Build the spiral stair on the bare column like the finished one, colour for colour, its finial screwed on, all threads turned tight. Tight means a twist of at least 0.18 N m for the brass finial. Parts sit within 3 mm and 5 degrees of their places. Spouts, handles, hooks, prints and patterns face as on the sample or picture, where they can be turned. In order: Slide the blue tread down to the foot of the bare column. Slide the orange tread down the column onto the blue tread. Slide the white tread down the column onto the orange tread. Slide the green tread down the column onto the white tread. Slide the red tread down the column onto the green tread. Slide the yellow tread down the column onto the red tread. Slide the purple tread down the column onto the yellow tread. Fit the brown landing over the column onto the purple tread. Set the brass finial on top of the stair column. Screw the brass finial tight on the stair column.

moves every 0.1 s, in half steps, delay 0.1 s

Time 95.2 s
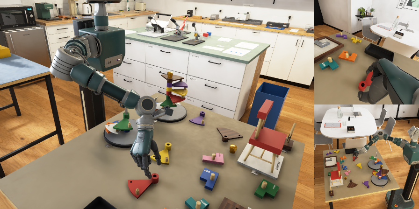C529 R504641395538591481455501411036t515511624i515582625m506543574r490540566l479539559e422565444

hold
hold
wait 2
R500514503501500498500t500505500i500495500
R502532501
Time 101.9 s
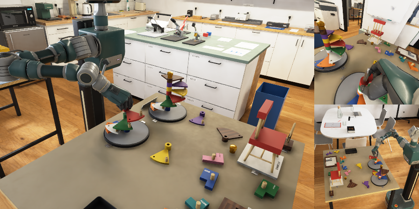C529 R471620465515590540594499467011t516528624i516563625m507545563r490543556l478542551e358574457

hold
hold
R499502502500502500500
R499506502500504500500
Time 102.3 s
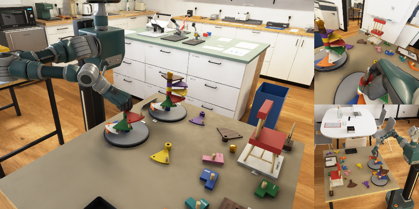C529 R471620465515590540594499466011t516528624i516563625m507545563r490543556l478542551e358574457

R500510503
R500512503
R500510503
R500506503
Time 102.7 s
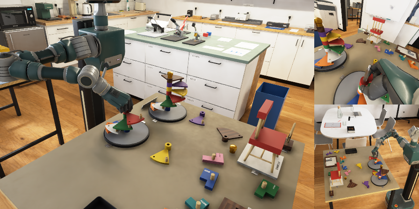C529 R471622465516590540594499465011t515528624i516563625m507545562r490543556l478542551e358574457

R500502503
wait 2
Rt503533487i506466483
R500498503t501516496i502484495
Rt500499500i499500500
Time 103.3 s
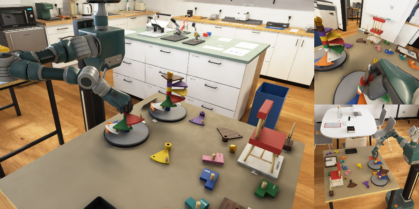C529 R471622465516590540594499465011t515528624i516563625m507545563r490543556l478542551e358574457

R500496503i500501500
R497488500t500499500i500502500
R496474495t500499500i500502500
R490448476t500497500i500503500
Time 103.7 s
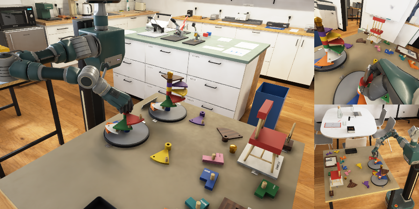C529 R471621464515590540594499465015t515525624i515565626m507545562r490543556l478542551e358574458

R484426457500502500500t500493500i500509500m500499505r500498504l501498502
R492408448499514502500t500489500i500513500m500499506l501497503
R511402454496530502500t500489500i500513500m500500507r500498507l500499504
R535412468495544504500t500493500m500500506r500500504l500499503
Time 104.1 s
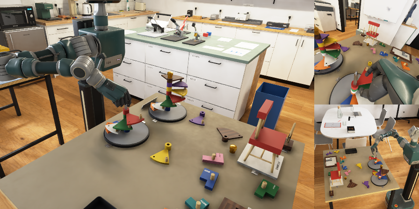C529 R469605455518591538591500459029t515516624i515576626m507544568r490541559l479539553e358573457

R553432481495554504500m500500505r500500504
R568470487495560504500l500500502e564448469
R575506487494562505500r500500502l500500502
R579538485494562505500m500500501r500500502
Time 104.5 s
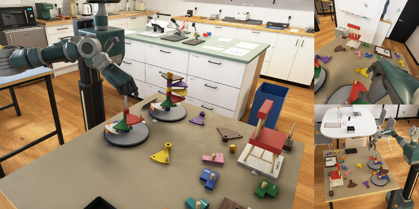C529 R481595450527593526569500428036t515511624i515582626m507544573r490541564l478539557e371563451

R583558483497562505500l501500502
R584570481497564505500r500499501
R586574482498564506500l500500502
R584578486498562506500l500500501e659478493
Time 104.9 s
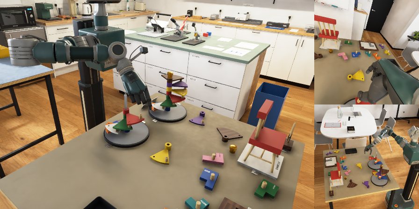C529 R498607445531595510531500405036t515511624i515582626m507544574r490540566l479539559e398553445

R576578485498562506500
R564582489498562506500
R552588492501562506500
R535590495501558506500
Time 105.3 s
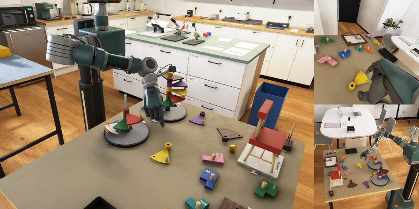C529 R513624441528596497488501401036t515511624i515582626m507544574r490540566l479539560e429555447

R521584498501552506500
R510564500500538503500
R503540502500524503500
R500518503500512500500
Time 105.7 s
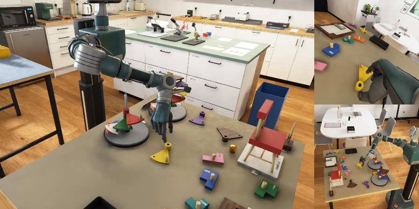C529 R518640440522597490456501410036t515511624i515582626m507544574r490540566l479539560e443564451

R500506503500504500500
R500498503
hold
R499500502t500503500i500498500
R500516503t500505500i500496500
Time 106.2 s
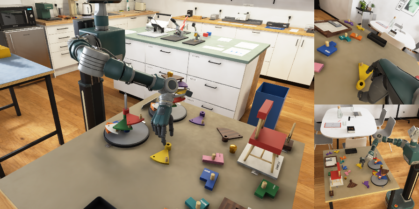C529 R518641440521597490453501412036t515511624i515582626m507544574r490540566l479539560e444564451

R500532503i500495500
R500540503t500504500i500495500
R500536503t500504500i500494500
R500522503t500504500i500494500
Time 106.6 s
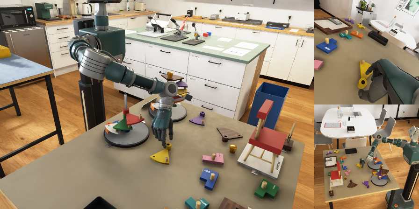C529 R518648440521597490453501412028t515517624i515576626m507544574r490540566l479539560e445568452

Rt500504500i500493500
R499498502t500504500i500493500
Rt500504500i500493500
Rt499504500i500493500
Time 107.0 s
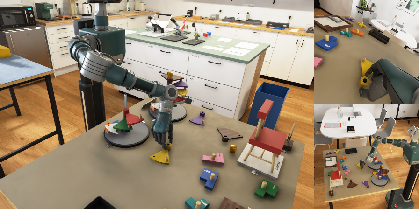C529 R518650440521597490453501412019t515521624i515567626m507544574r490540566l479539560e446569452

Rt499505500i500493500
Rt500505500i500499499
Rt500506499i501491498
Rt502521494i504477491m500500498r500500498l500500498
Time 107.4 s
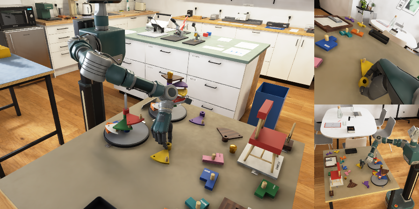C529 R518650440521597490453501412013t515525625i515563626m507544574r490540566l479539560e446569452

Rt504533487i507465483m500500497r500500497
Rt505538483i508462479m500500497l501500497
Rt504539483i508462479m500500497r500500497
Rm500500497r500500497l501501497
Rt504538483m500500497
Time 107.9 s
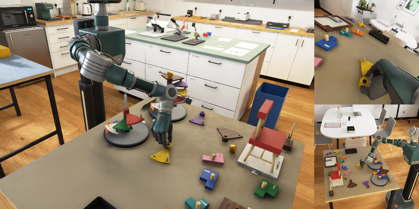C529 R518650440521597490453501412011t515527624i515561626m507544570r491540562l479539556e446569452

R500496503m500500497r500500497l500500498
R500480503m500500497l500500498
R498460503500496500500i508461479m500500497r499500497l500500498
R487432508500482500500e465454487
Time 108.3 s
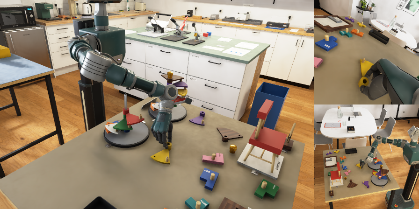C529 R518648440521597490454501411011t514527624i515562626m507544566r491540559l479540553e445567452

R474416516500466500500m500500497r500501498l500501499
R462404522500452500500
R456406525500444500500
R453408525500438500500m500501499r499501499l500501499
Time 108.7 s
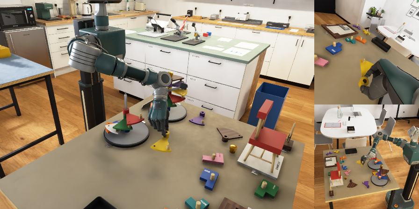C529 R512631443524597495478501402010t514527624i515562626m507544563r490541557l479541552e428555447

R453408525500438500500
R454408527500438500500
R456408528500438500500t505537484r500502499
R454408527500438500500
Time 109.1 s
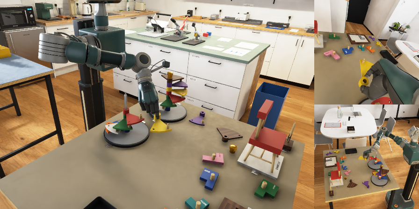C529 R503612448524597506522501403011t514528624i515562626m507545562r490542556l478542551e404551445

R454410527500438500500
R450420529499438502500e405512514
R445434532499438502500e411520515
R436456538500438500500e411536518
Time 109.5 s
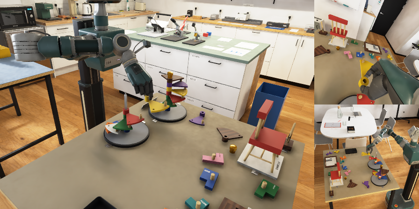C529 R492595454519597515562500421011t515527624i515562626m507545562r490543556l478542551e384553448

R428478543500440500500
R426498543500442500500
R428508543500448500500
R445510532500462500500
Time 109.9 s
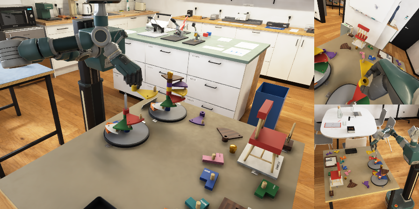C529 R478591462512597521588499453011t515527624i515562626m507545562r490543556l478542551e368563452

R465508522500474500500
R485504511
hold
R499500504500500503500
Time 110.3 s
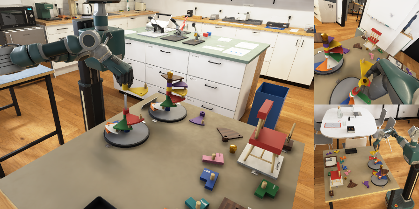C529 R471592465509597523595499468011t515527624i515562626m507545562r490543556l478542551e364567454

hold
hold
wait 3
R499500502
hold
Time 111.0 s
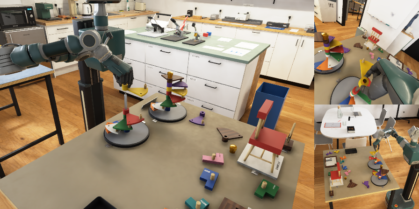C529 R471592465508597523595500468011t515527624i515562626m507545562r490543556l478542551e364567454

hold
R499498504t506537483
hold
R499504504
R500516503498502499500
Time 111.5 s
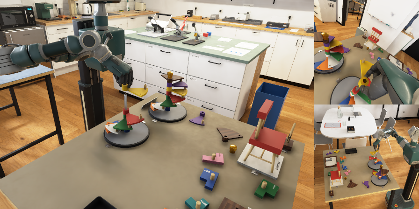C529 R471593465508597523595500468011t516528624i515562626m507545562r490543556l478542551e364567454

R500528503500504500500
R500536503
R500548503
R499564504
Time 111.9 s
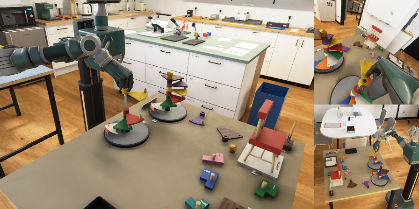C529 R471599465508597523594500466011t516528624i515562626m507545562r490543556l478542551e363569454

R498568503
R499560504
R499542504498500499500
hold
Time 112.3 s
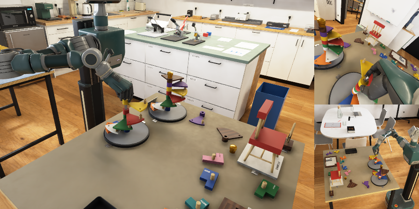C529 R471612465508597523594500466011t516528624i515562626m507545562r490543556l478542551e361571455

R499504504
hold
hold
R500502503500496500500
R500504503500494500500
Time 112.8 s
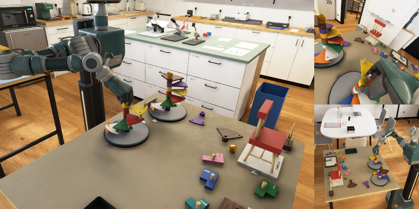C529 R471613465509597523594500466011t516528624i515562626m507545562r490543556l478542551e361572455

R500508503500494500500
R500510503t504536484i508460478
R500510503
R500508503
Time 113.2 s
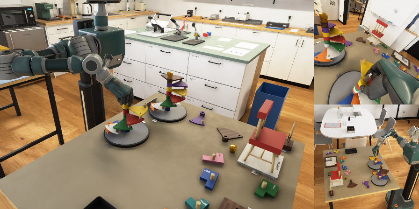C529 R471615465508597523595500470011t516528624i515562626m507545562r490543556l478542551e361572455

hold
hold
Rt503528490i506468486
Rt501510498i502489497
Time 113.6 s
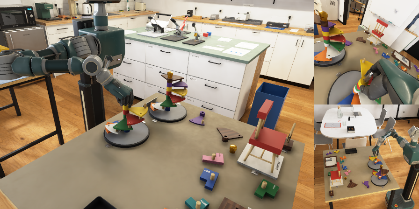C529 R471616465508597523595499469011t516528624i516562626m507545562r490543556l478542551e361572455

R499498504t500499500i500501500
R500496503i500502500
R499486502t500499500i500502500
R497472493t500499500i500502500
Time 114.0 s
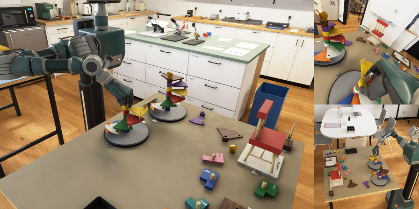C529 R471616465508597523595500469015t516525624i515565626m507545562r490543556l478542551e361572455

R491446471t500496499i500506499m500500502r500499501l500499501
R483428451500504500500t500491499i500510499m500499506r500499502
R483430444500522500500t500487500i500514499r500498506l501498505
R490448449500542500500i500511500m499500506r500499504l501499504
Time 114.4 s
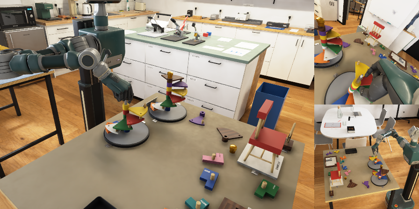C529 R469604458509597523594499467025t515519624i515573625m507544566r490542557l478541552e360572456

R499472463499556502500t500495500m499500506l501498504
R505486476499562502500t500499500r500498503l500500504
R508494486500564500500m500499503r500498503l500500504
R508494486500566500500r500499503l500500502
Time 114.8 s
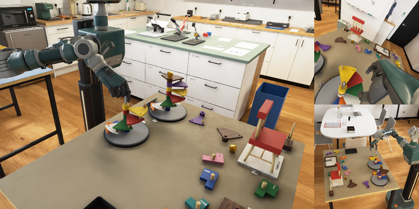C529 R469599450516597518574500433036t515512624i515581625m506544573r490540562l478539558e362570455

R506496485500566500500r500500502e530470485
R506496485498564499500e538462485
R508494486498564499500r500501501e547458482
R508494486500566500500r500501501
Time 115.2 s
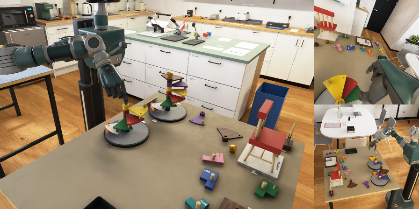C529 R471599445523597509537500407036t515512624i515581625m506543574r490539565l478539559e370563451

R509494484500566500500
R509496484500564500500
R508494486500564500500
R508494486500566500500
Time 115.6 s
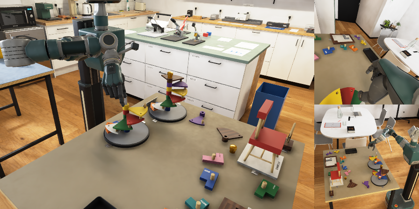C529 R472598441525597498491500400036t515512624i515581625m506543574r490540566l478539559e384554447

R509494484499566502500e573462493
R510496485499564502500e573462497
R510494485500564500500e568458504
R508496486500564500500e566454510
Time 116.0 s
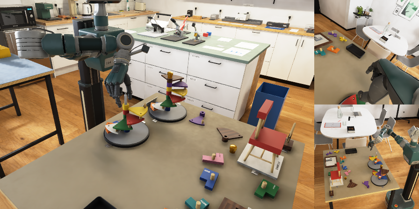C529 R474597437520597487447500415035t515512624i515582625m506543574r490540566l478539559e399546447

R509494484500564500500e564456513
R509494484500566500500e563480508
R512496486500566500500e563496505
R516500492500564500500e566490510
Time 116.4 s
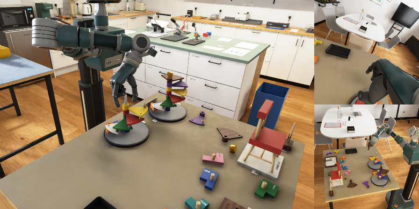C529 R476596433512597480415500448035t515512624i515582625m506543574r490540566l478539559e413541449

R525500503500564500500e574478520
R534504514500564500500e582478526
R549510532498564499500e591486530
R561516545498562499500e598496535
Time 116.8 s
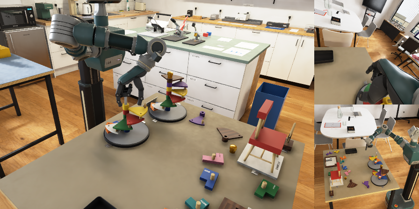C529 R481597433501597477400499492035t515512624i515582625m506543574r490540566l478539559e430536454

R571522560500562500500e604508539
R576524569500564500500e602518543
R580526574501564498500e598526545
R580526574500564497500e589536543
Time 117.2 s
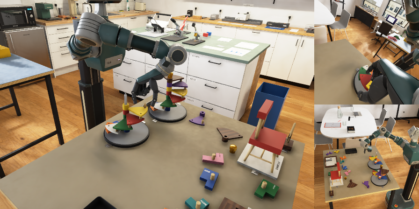C529 R496602446490597478407499537035t515512624i515582625m506543574r490540566l478539559e450539463

R580526571500564497500e582544543
R580528571500564500500e575552546
R580528571501564498500
R579528573501564498500e556568532
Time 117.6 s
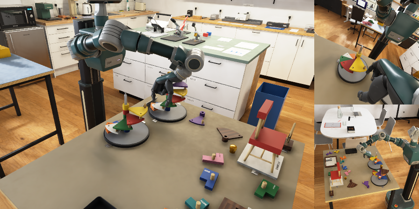C529 R513607460481597484433499574035t515512624i515582625m506543574r490540566l478539559e466548472

R577526571501564498500e548572529
R577528571500564500500
R578528570498566499500
R577528571498566499500
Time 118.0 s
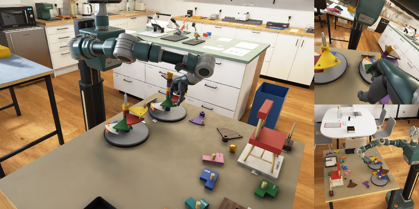C529 R529613475476597494473499596035t515512624i515582625m506543574r490540566l478539559e475561479

R577526571500564497500
R575528570500564497500
R576526569500566497500
R576528569500566497500e503520500
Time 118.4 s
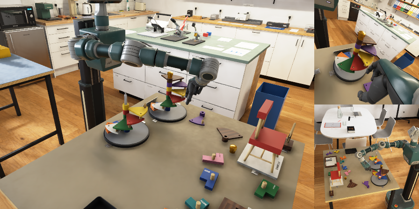C529 R545618490475597505519499598035t515512624i515582625m506543574r490540566l478539559e478565483

R575530570500564497500e502522497
R570532567500564497500e501508496
R562540558500566497500e495498489
R550552547500566497500
